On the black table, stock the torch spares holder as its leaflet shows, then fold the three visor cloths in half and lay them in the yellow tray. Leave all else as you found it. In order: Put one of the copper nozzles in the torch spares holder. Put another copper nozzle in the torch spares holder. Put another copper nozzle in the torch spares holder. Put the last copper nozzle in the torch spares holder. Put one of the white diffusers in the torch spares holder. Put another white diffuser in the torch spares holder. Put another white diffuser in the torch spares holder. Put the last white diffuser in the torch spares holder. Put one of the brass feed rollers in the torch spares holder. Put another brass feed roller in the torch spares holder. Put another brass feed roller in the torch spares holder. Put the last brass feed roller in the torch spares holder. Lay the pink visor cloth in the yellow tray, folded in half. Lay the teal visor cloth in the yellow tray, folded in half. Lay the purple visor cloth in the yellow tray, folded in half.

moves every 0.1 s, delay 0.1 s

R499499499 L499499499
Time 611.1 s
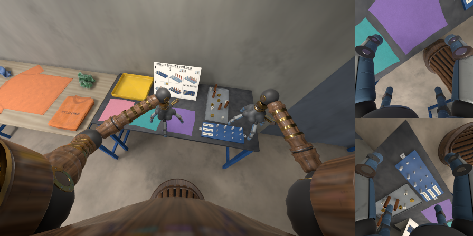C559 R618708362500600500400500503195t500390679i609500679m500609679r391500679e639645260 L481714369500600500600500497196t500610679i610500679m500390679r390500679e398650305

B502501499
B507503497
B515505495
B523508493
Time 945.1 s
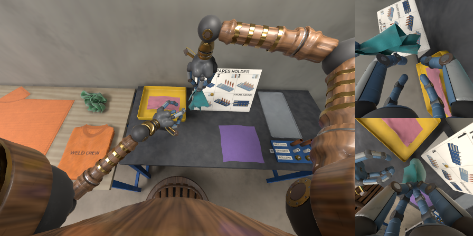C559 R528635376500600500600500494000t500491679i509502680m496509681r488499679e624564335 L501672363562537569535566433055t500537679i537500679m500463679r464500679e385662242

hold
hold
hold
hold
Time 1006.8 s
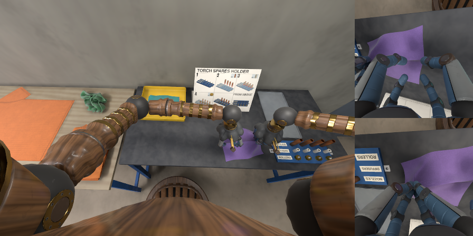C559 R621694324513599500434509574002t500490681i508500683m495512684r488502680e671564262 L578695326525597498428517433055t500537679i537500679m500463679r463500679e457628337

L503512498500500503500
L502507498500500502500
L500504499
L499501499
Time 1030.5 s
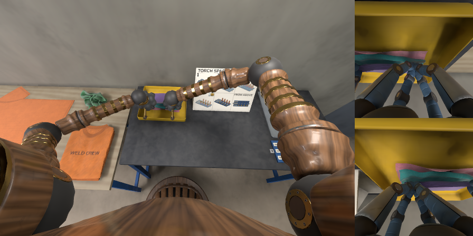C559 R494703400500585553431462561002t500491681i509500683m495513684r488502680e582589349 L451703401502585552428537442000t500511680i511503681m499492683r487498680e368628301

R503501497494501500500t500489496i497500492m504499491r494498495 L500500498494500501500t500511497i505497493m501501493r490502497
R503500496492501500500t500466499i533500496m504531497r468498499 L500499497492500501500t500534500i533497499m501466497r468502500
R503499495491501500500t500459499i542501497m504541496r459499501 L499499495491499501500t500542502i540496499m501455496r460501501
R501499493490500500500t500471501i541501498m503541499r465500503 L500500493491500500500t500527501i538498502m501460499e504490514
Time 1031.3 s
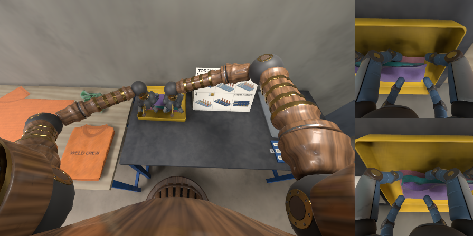C559 R494704395501595531431478569085t500449679i552500679m500553678r448500678e582586350 L451704397501595530428522434084t500552679i553500679m500448678r448500679e370622309

R501499492491500500500i499500500 L501500492491500500500
R501499492491500500500r501500500 L501499492491500500500
R500499492490500501500 L501499492491500501500
R500499493491500501500 L500498492491500501500
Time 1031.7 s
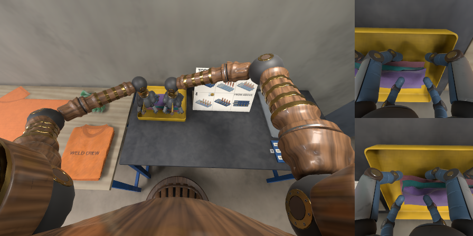C559 R494704392501598517431488572084t500448679i552500679m500552679r448500679e582586349 L451704393501598517428513432084t500552679i552500679m500448679r448500679e372620312

R501499492495500500500e497501500 L501498492494501500500
R501500491e499498500 L501499492
R500499490 L500500491
R500499490 L500498491
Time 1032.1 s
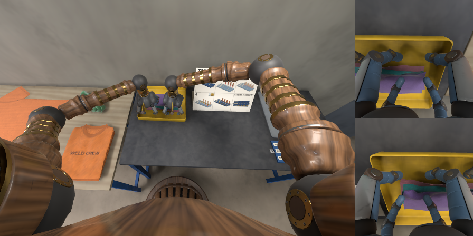C559 R494704388500599511431492572084t500448679i552500679m500552679r449500679e582587349 L451704389501599510427508432084t500552679i552500679m500448679r448500679e372619313

R501494492 L501493492
R502488494 L501488493
R501480494 L500480493e496490503
R501475493 L500475493e495487504
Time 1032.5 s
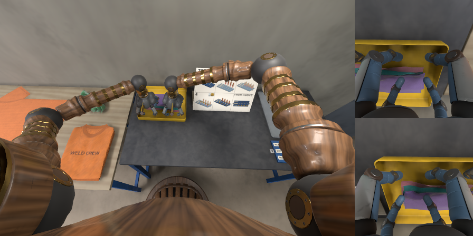C559 R494700385500599511431492572084t500448679i552500679m500552679r449500679e583585349 L451701386501599510427508432084t500552679i552500679m500448679r448500679e371619312

R500472493 L501472494
R500473493 L501473494
R501478494499500500500e503487501 L501478493
R501484494 L501484493
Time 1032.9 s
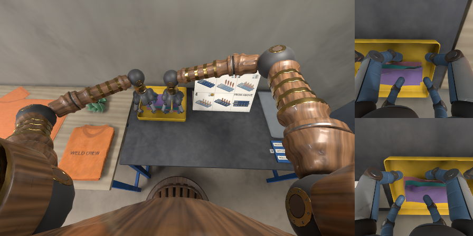C559 R494689383500599511431492572084t500448679i552500679m500552679r449500679e586579350 L451689384501599511427508432084t500552679i552500679m500448679r448500679e368614313

R501490496 L501491496
hold
hold
hold
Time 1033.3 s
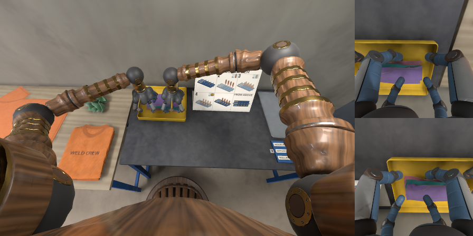C559 R494686382500599510431493572084t500448679i552500679m500552679r449500679e587575350 L451686383501599510427508432084t500552679i552500679m500448679r448500679e367612313

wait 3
R502499498 L502498499
hold
R502500499 L502499499
hold
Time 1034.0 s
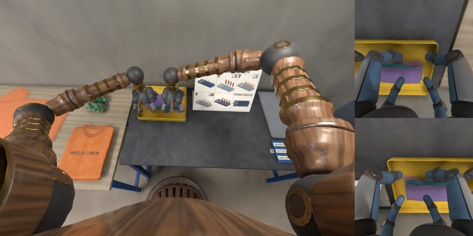C559 R494686382500599510431493572084t500448679i552500679m500552679r449500679e587575350 L451686383501599510427508432084t500552679i552500679m500448679r448500679e367612313

R501499499
R501496497t500495500i505500500m500505500r494500500 L500496497t500505500i505500500m500495500r495500500
R503490494500500501500t500489500i511500500m500511500r489500500 L498490495t500511500i510500500m500490500r490500500
R505482489499500501500t500484500i515500500m500516500r484500500 L495482492499500499500t500515500i515500500m500485500r485500500
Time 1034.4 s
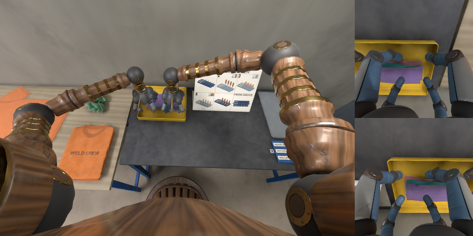C559 R494686381500599510431493572085t500447679i553500679m500553679r448500679e587575350 L451686382501599510427508432086t500553679i553500679m500447679r447500679e367612313

R508474483499500501500t500483500i517500500m500518500r483500500e514485497 L492474488498500498500t500517500i517500500m500482500r483500500e489488495
R510470480498500502500t500483500i518500500m500518500r482500500e518481496 L490470485498500498500t500517500i519500500m500481500r482500500
R510470478498500502500t500483500i519500500m500518500r482500500 L489470483498500499500t500517500i519500500m500481500r481500500
R511473477498500502500 L489473482498500499500t500512500
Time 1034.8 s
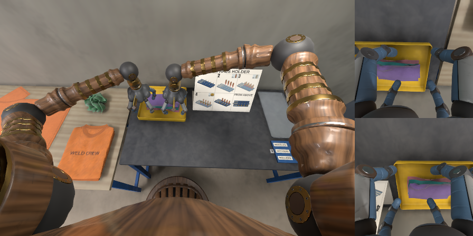C559 R497675375498600509431492572126t500427679i572500679m500572679r428500679e594569348 L447676378503600509427508432126t500573679i572500679m500428679r428500679e361608310

R513477477498500502500 L489476482498500498500
R516480476497499502500 L489479481498500498500
R519481475e525488490 L487480479497500498500
R521481473498500502500e526487488 L487481477
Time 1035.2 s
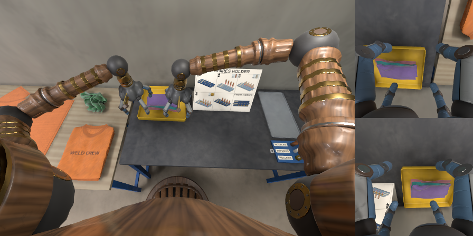C559 R503664364495600506431492572149t500416679i585500679m500584679r416500679e607561344 L442664369506600506428509431150t500585679i585500679m500415679r415500679e353604301

R522482472498500502500e529488486 L487482476498500498500
R524483471498500502500 L487483475498500498500
R524484472498500502500 L486484475498500499500
R523487473498500501500 L487486476498501499500e487493481
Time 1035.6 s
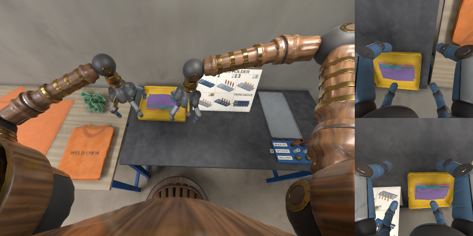C559 R511657354492600505431491572149t500416679i585500679m500584679r416500679e617558339 L436657360509600504428509431150t500585679i585500679m500415679r415500679e348603294

R522489474498500501500 L488488477498501498500e489494481
R521491475498500501500 L488490477498500499500e489495480
R521492476498500501500 L488492478498500499500e491498480
R520493476499500501500 L488493477498500499500
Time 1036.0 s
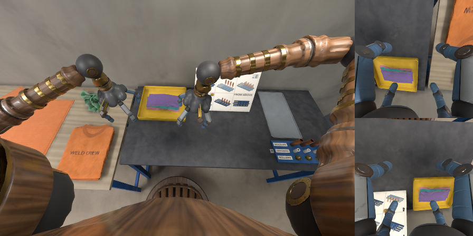C559 R521652343489599503432491572149t500416679i585500679m500584679r416500679e628554332 L430652350511599502428510432150t500585679i585500679m500415679r415500679e343600284

R521494475499500501500 L488493476
R521494475499500501500e521494480 L488493476499500499500
R520494476499500501500e522493479 L489494477499500499500
R519495478499500501500e518495480 L490495478499500499500
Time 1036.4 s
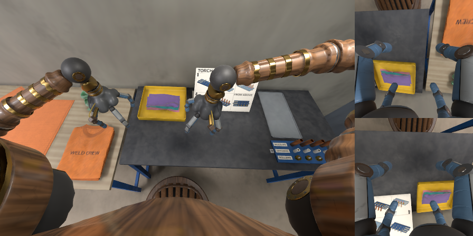C559 R530649331487599502432490572149t500416679i585500679m500584679r416500679e641551320 L424649339513599501428510431150t500585679i585500679m500415679r415500679e338600269

R517496481 L491496481
R513497484 L493497485499500499500
R509498489499500500500 L496498490
R505499494 L498498494499500500500
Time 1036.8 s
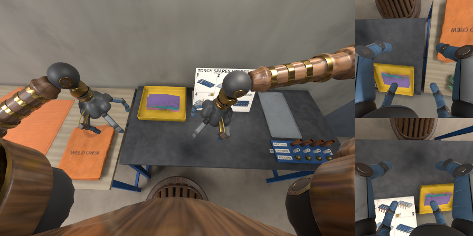C559 R536648325486599502432490573149t500416679i585500679m500584679r416500679e646550315 L420648333514599501428511431150t500585679i585500679m500415679r415500679e336600262

R503500497
L500499499
hold
hold
